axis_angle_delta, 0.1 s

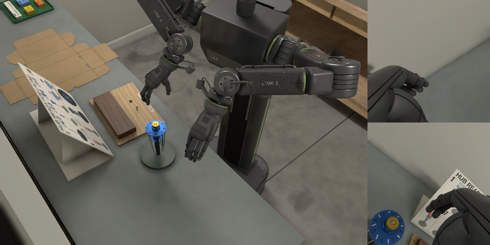R 428 -94 286, 1 0 -100, 93 -38 1, 69, tips 12 -1 104, 20 81 106, 5 80 105, -8 34 55, -18 33 50. L 545 160 347, 0 0 -100, -100 0 0, 81, tips 13 10 103, 18 -89 104, 3 -90 105, -11 -90 102, -24 -88 86. Base. Camera 1061 493 1155, -52 -39 -76, -60 80 0

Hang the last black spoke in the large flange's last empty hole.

right position: -3.2 -0.8 1.1; rotation: -0.35 0.93 -0.15 0.7; gripper: 7.0; thumb: 0.0 0.0 0.0; index: 0.0 0.0 0.0; middle: 0.0 0.0 0.0; ring: 0.0 0.0 0.0; little: 0.1 0.0 -0.1
left position: 0.0 0.0 0.0
base: 0.0 0.0 0.0
